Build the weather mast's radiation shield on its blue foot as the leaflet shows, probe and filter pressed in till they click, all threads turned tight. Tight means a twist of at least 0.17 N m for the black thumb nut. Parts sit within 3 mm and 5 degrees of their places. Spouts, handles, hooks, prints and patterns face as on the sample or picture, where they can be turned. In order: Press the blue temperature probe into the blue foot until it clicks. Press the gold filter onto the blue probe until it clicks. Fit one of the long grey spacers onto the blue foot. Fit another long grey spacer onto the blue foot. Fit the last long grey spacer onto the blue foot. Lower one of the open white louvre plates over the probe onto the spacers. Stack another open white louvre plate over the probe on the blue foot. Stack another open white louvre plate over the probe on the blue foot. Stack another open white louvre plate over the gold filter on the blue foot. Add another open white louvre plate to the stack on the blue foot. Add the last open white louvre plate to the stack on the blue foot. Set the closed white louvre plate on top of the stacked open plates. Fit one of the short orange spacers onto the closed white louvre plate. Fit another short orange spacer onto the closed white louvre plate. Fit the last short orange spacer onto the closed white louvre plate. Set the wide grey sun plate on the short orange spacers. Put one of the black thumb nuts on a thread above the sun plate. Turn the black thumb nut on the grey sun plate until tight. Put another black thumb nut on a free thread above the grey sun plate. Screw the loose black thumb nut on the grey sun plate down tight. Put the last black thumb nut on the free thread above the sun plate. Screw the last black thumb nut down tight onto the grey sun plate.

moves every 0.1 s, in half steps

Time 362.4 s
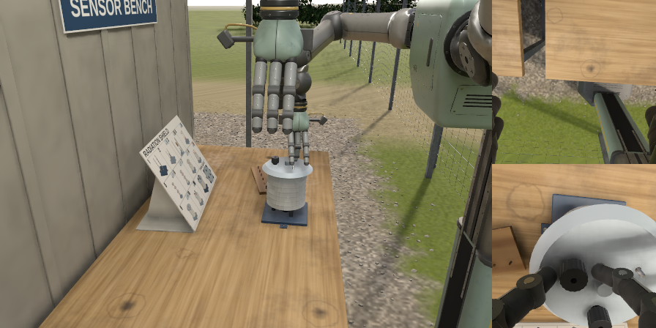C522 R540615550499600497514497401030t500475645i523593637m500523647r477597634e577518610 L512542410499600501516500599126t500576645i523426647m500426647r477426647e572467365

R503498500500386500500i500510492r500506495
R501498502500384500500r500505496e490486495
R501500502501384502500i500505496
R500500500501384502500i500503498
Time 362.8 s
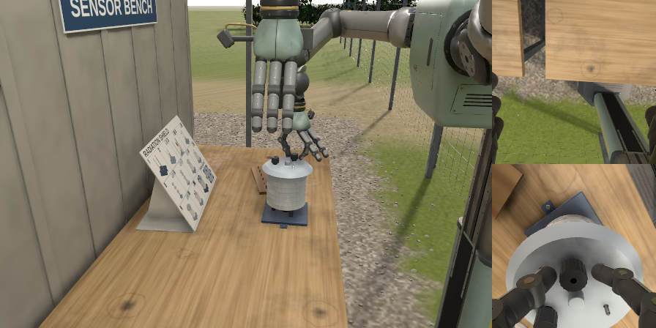C522 R540615550502600497584497446030t500475645i523602630m500523647r477602629e576515609 L512542410499600501516500599126t500576645i523426647m500426647r477426647e572466365

R503498500500384500500e485486486
R503498500500382500500
R503498500501382502500
R500498500501384502500e484484485
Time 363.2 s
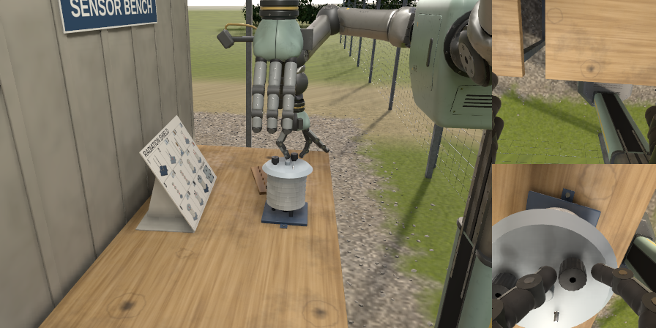C522 R540615550504600500595496531030t500475645i523602630m500523647r477602629e573513607 L512542410499600501516500599126t500576645i523426647m500426647r477426647e572467365

R500498500500384500500i500501499
R502498499500382500500
R503500497498382501500e491484489
R503500500500384503500
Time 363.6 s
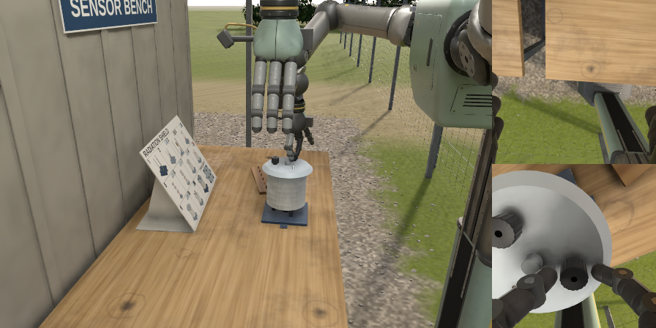C522 R540615550503600503537497593030t500476644i523601631m500523647r477602629e571509605 L512542410499600501516500599126t500576645i523426647m500426647r477426647e572467365

R503498500501382502500i500502498
R504498499501388502500t500500501m500499500
R502498499500420500500t500504500m500495500e497488497
R501500502500456500500
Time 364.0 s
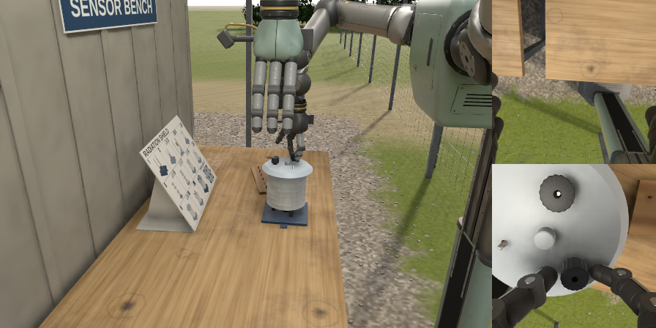C522 R539615550500600504469497595027t500477645i523601631m500521647r477602629e570506604 L512542410499600501516500599126t500576645i523426647m500426647r477426647e572466365

R501500502500496500500t500505500i500502498m500495500
R504498502500532500500t500505500m500495500
R503498500500568500500m500501500
R503500500500594500500t500508497i500501499m500487495r500499501
